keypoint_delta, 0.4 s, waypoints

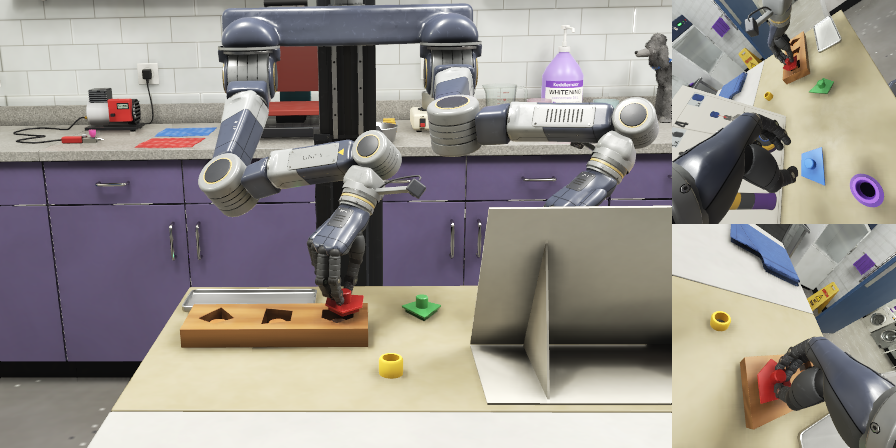R 1 450 1210, 0 100 0, -65 0 -76, 11, tips 14 35 123, 25 65 126, 6 57 124, -10 42 58, -22 41 53. L 368 398 1236, 0 100 0, 93 0 38, 33, tips 15 -23 124, 24 -71 125, 6 -71 125, -10 -40 66, -21 -39 60. Base. Camera 1324, -1 27 96, 100 2 0

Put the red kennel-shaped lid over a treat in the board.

R496504501491499493507499509t501504499i499494498m500500501r500500500l501500500 L499500500506500502497500498t500500500i500500500m500500500r500500500l500500499 B500500500
